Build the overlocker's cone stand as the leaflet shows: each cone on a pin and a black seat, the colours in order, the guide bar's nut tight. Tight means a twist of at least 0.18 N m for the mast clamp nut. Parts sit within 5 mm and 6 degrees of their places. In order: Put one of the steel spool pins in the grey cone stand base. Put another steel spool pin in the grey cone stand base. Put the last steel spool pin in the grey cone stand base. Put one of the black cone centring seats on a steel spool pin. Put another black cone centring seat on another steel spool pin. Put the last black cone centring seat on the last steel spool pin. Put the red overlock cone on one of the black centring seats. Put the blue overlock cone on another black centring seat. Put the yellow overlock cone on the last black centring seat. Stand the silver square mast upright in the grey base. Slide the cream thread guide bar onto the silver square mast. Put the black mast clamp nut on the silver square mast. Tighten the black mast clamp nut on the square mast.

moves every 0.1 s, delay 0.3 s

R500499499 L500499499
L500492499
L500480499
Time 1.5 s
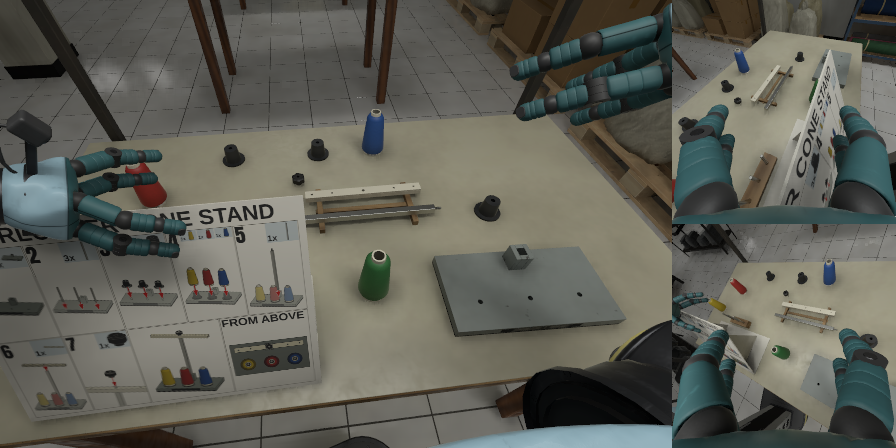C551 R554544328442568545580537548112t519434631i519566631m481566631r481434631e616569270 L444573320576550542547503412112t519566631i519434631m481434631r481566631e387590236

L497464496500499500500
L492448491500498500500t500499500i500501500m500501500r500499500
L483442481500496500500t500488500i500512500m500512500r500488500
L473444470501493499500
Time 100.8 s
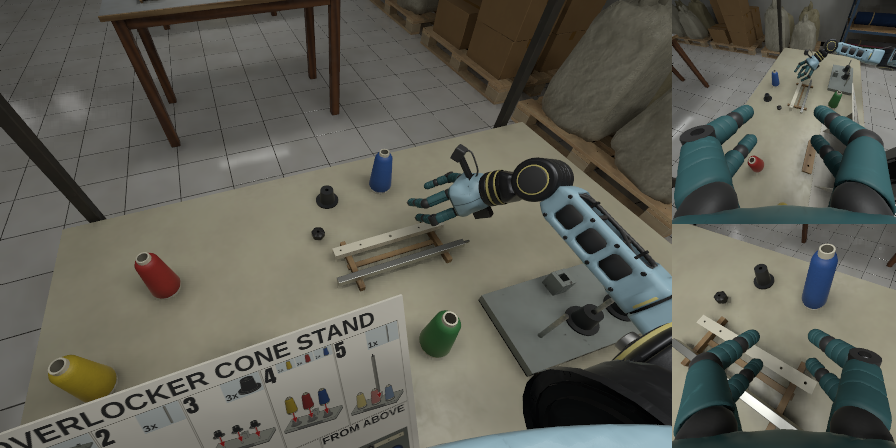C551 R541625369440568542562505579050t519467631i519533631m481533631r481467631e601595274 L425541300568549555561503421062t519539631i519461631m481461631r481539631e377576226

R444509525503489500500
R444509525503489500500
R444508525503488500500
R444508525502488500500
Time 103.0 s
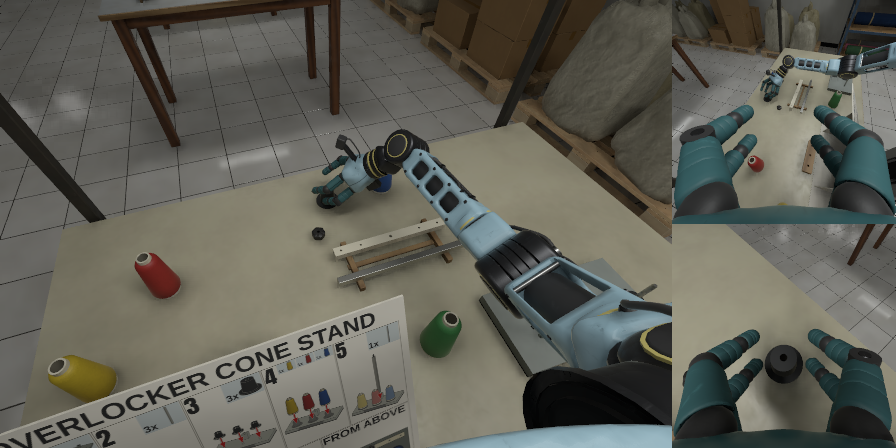C551 R492639391429566525533500595050t519467631i519533631m481533631r481467631e560597307 L425541299568549555561503421062t519539631i519461631m481461631r481539631e378576226

Rt500503500i500495500m500495500r500505500
Rt500513497i500480495m500479495r500521495
Rt500505500i500495500m500494500r500505500
Rt500504501i500497501m500497501r500503501
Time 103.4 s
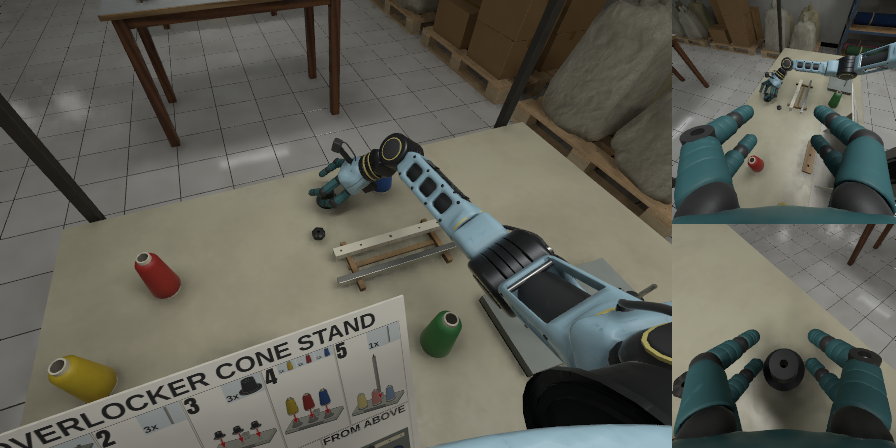C551 R491640392429566525533500594045t519470631i519531631m481531631r481469631e559597307 L425541299568549555561503421062t519539631i519461631m481461631r481539631e377576226

Rt500503500i500495500m500491498r500508499
Rt500514495i500478492m500475490r500524491
Rt500518492i500471486m500468485r500531485
Rt500496501i500507502m500500501r500500501
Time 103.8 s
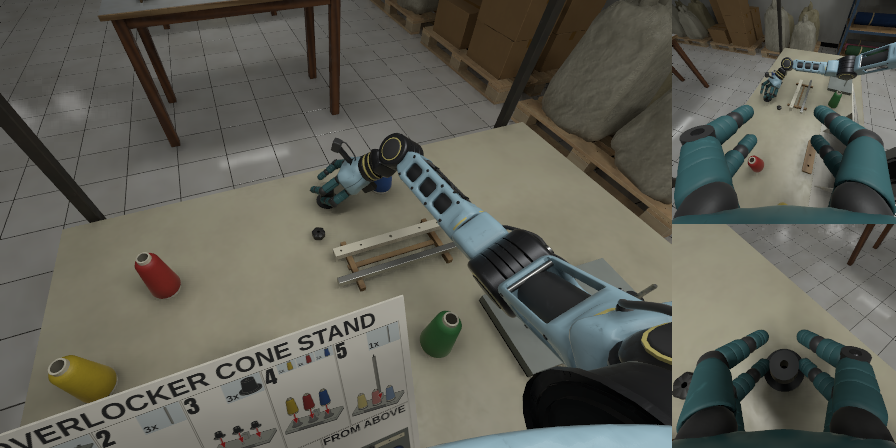C551 R491639392429566525533500594030t519476631i519522630m481524631r481476631e559597307 L425541299568549555561503421062t519539631i519461631m481461631r481539631e378576226

Rt500489505m500501501r500499501
Rt500489505
hold
hold
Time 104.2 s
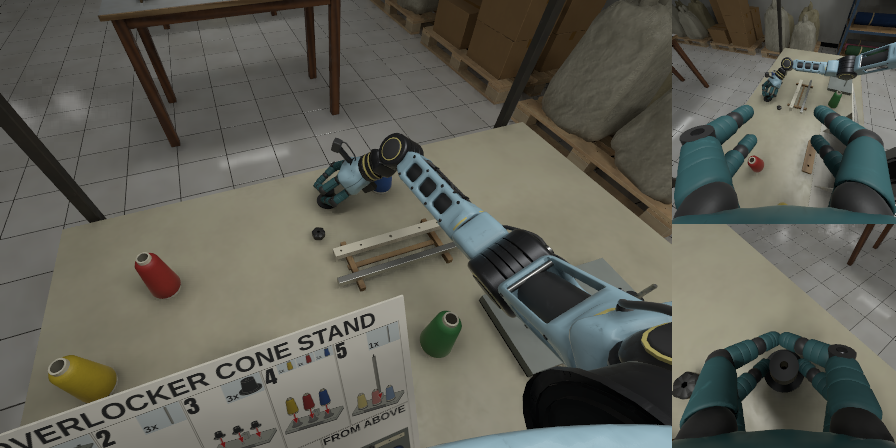C551 R491639392429566525533500594007t519485628i519508626m481523631r481477631e559597307 L425541299568549555561503421062t519539631i519461631m481461631r481539631e378576226

R503488497m500498500
R508478493r500502499
R522473481500502500500m500498499
R536475467500503500500m500497499
